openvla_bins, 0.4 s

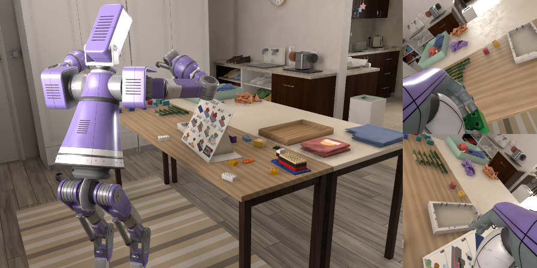R -122 -232 2031, 3 95 30, 37 -29 88, 96, tips 15 -12 123, 23 105 125, 6 107 125, -10 41 66. L -553 -303 2269, 3 95 30, -69 24 -68, 26, tips 15 -27 124, 24 -67 125, 7 -68 125, -10 -43 56. Base. Camera 1498, -3 -95 -30

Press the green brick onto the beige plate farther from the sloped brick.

111 158 157 129 156 137 214 128 136 129 128 119 129 128 119 127 128 128 128 128 128 128 128 128 128 29 128 129 129 128 128 128 128 127 129 128 128 128 128 128 128
